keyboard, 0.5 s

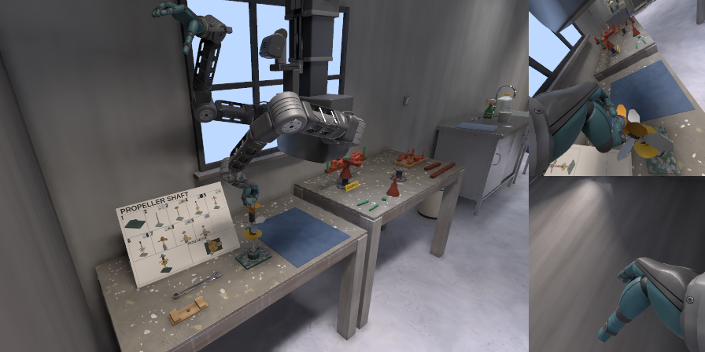R -259 -85 925, -31 57 -76, -33 -81 -48, 96, tips 15 -12 123, 21 106 124, 4 106 125, -13 107 122. L -74 574 1103, 0 100 1, -57 1 -82, 5, tips 18 -32 106, 18 -60 108, 7 -45 63, -10 -43 56. Base. Camera 851, -1 37 93, 100 3 0

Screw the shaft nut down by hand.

L> d2 s2 e55 j1 x5
